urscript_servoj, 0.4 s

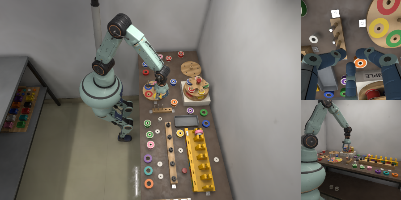R joints 28 13 118 6 43 -85, 354 -186 152, 0 1 -100, 60 80 1, 20, tips 0 -18 146, 16 9 146, -16 9 147. Torso joints 270. Base. Camera 242 -947 1290, 3 54 -84, 100 -5 0
servoj([0.4803, 0.2235, 2.0514, 0.1112, 0.7484, -1.4809])
rq_move(219)
set_thumb([0.000, -0.018, 0.146])
set_index([0.016, 0.009, 0.146])
set_middle([-0.016, 0.009, 0.147])
set_torso([0.270])
set_base([0.000, 0.000, 0.0000])

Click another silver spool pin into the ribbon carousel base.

servoj([0.5372, 0.3135, 1.9574, 0.1181, 0.7571, -1.5431])
set_middle([-0.015, 0.009, 0.147])
set_base([0.000, 0.000, -0.0002])
